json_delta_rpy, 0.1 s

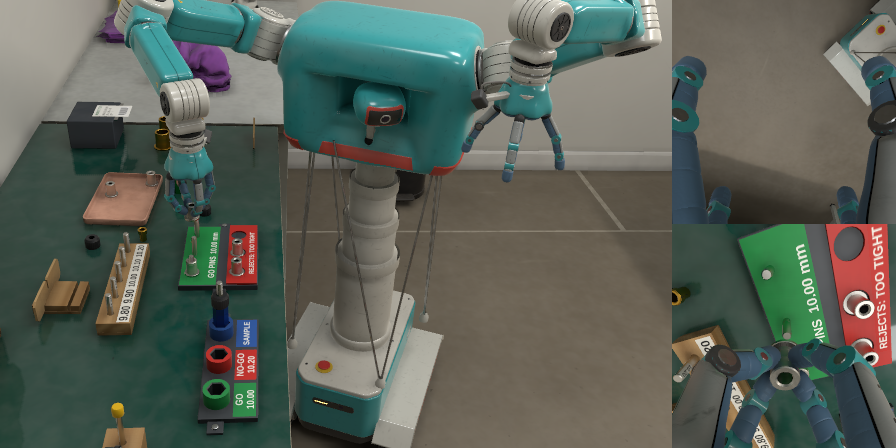R 523 -225 116, 0 0 -100, 63 78 -1, 14, tips 0 -13 123, 14 0 122, 0 14 123, -13 0 122. L 479 328 321, 0 0 -100, 0 -100 0, 126, tips 0 73 123, 73 0 123, 0 -73 123, -73 0 123. Base. Camera 1538 348 820, -81 -23 -54, -31 95 5

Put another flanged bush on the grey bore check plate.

{"right": {"grip": 0.00}}
